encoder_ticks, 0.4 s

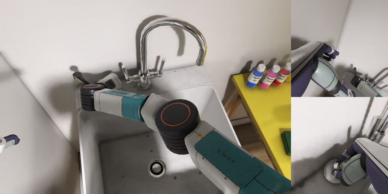R joints 66 28 -88 33 -146 65 -34, 683 -463 333, 51 -15 -85, -29 -96 -1, 1, tips 15 32 121, 16 62 122, 6 34 82, -8 30 74, -17 31 65. L joints 145 13 -142 97 14 7 -166, 559 -101 782, -7 -77 -63, -100 7 3, 93, tips 15 10 122, 21 -103 119, 4 -105 123, -13 -106 119, -28 -102 98. Torso joints 508. Camera 265 -99 1117, 27 -44 -86, -84 -54 0
2797,2362,1050,2422,385,2787,1667,1,15,32,121,16,62,122,6,34,82,-8,30,74,-17,31,65,3699,2198,430,3156,2205,2132,157,93,15,10,122,21,-103,119,4,-105,123,-13,-106,119,-28,-102,98,508

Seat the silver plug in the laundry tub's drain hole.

2798,2375,1048,2451,382,2802,1676,0,17,50,114,19,43,116,6,32,75,-8,29,68,-16,30,60,3699,2198,430,3156,2205,2132,158,93,15,10,122,21,-103,119,4,-105,123,-13,-106,119,-28,-102,98,508
